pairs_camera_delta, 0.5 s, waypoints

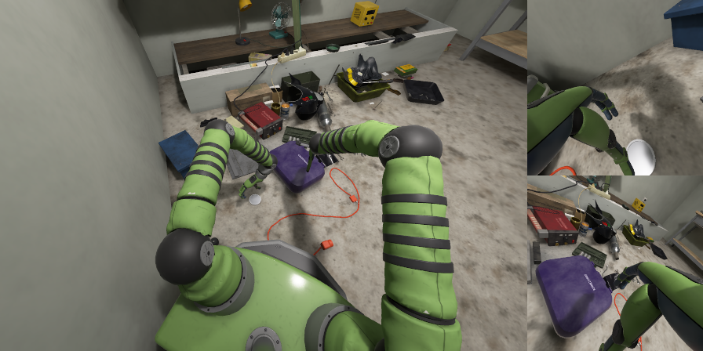R 245 -78 1004, 0 57 82, 42 -74 52, 118, tips 15 -28 141, 23 110 144, 6 110 144. L -69 94 1161, -1 58 82, 85 -43 31, 88, tips 15 11 143, 23 -92 144, 6 -92 144. Camera 1129, 0 -57 -82

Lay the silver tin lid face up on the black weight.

R: position x=+0 y=+0 z=+0 rotation rx=+0.1 ry=+0.0 rz=+0.0 | L: position x=+19 y=+27 z=+54 rotation rx=-0.2 ry=-13.7 rz=-19.5 grip=+1 thumb thumb_x=+0 thumb_y=+0 thumb_z=+0 index index_x=+0 index_y=+0 index_z=+0
